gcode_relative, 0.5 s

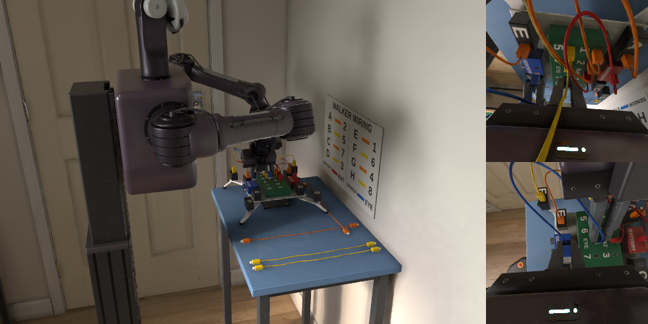R 380 269 122, 0 54 -84, 100 0 0, 12. L 439 291 120, 0 -54 -84, 100 1 -1, 12. Base. Camera -1 -1181 789, 21 90 -38, 97 -23 -2

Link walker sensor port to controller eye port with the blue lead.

T1 G91 G1 X0.6 Y-0.6 Z-0.4 A0.0 B0.0 C0.0 S0.0
T2 G91 G1 X0.8 Y-1.6 Z0.9 A0.0 B0.0 C0.0 S0.0
